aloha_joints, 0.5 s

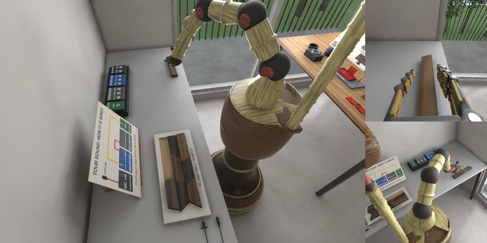R joints 53 44 43 67 -129 38 -25, 399 -711 76, 3 -83 -55, -100 -6 3, 64. Torso joints 307. Base. Camera 544 640 960, -11 -63 -77, -98 17 0
[0.928, 0.770, 0.756, 1.173, -2.255, 0.660, -0.438, 0.48, 0.307, 0.000, 0.000, 0.000]

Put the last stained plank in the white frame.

[0.924, 0.817, 0.768, 1.142, -2.265, 0.682, -0.410, 0.48, 0.307, 0.000, 0.000, 0.000]
